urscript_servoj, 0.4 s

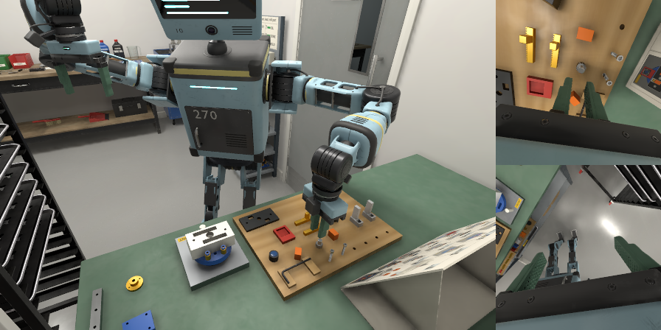R joints 138 47 -84 98 118 -115 58, 410 -257 410, 0 0 -100, 0 -100 0, 110. L joints 112 62 -106 96 -88 79 -18, 483 384 89, 0 0 -100, 79 61 0, 21. Torso joints 481. Base. Camera 1008 296 603, -83 -16 -53, -19 98 0
servoj([2.4057, 0.8213, -1.4609, 1.7072, 2.0510, -2.0046, 1.0154]) # right
rq_move(0) # right
servoj([1.9571, 1.0735, -1.8459, 1.6841, -1.5376, 1.3820, -0.3160]) # left
rq_move(206) # left
set_torso([0.481])
set_base([0.000, 0.000, 0.0000])

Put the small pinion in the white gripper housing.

servoj([1.9192, 1.0916, -1.8562, 1.6776, -1.5680, 1.3411, -0.3343]) # left
